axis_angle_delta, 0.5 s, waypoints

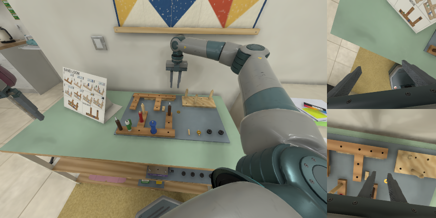R 678 -422 177, 0 1 -100, -53 -85 -1, 36. L 632 336 252, 0 0 -100, 0 -100 0, 128. Base. Head -28 43. Camera 126 -39 584, 64 -34 -69, -47 -88 0

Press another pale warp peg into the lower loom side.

right position: 0.4 -12.1 -1.6; rotation: -0.98 -0.06 -0.21 0.4
left position: 0.0 0.0 0.0
base: 0.0 0.0 0.0
